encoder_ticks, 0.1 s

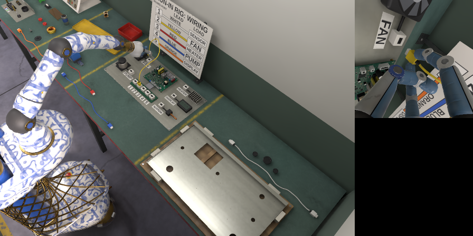R joints -16 55 -9 71 -10 12 24, 805 105 904, 69 -1 -72, 72 -2 69, 22, tips 0 28 102, 15 1 147, -15 1 147. Torso joints 522. Base. Camera 86 -948 2118, 37 41 -83, 74 -67 0
1866,2678,1940,2853,1935,2179,2322,22,0,28,102,15,1,147,-15,1,147,522,0,0,2048

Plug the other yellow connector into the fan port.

1855,2692,1926,2855,1938,2162,2334,8,0,28,102,-2,0,140,2,-1,140,522,0,0,2048
